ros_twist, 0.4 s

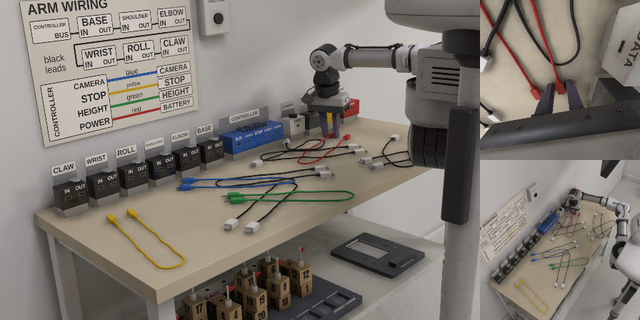R 750 -309 13, 3 -15 -99, 97 23 0, 24. Base. Camera -255 920 460, 72 -63 -31, -67 -74 -6

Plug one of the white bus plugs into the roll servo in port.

twist: {linear: {x: 0.000, y: 0.000, z: 0.000}, angular: {x: 0.00, y: 0.00, z: 0.00}}
gripper: {position: 0.000}
cmd_vel: {linear: {x: 0.000, y: 0.000}, angular: {z: 0.000}}
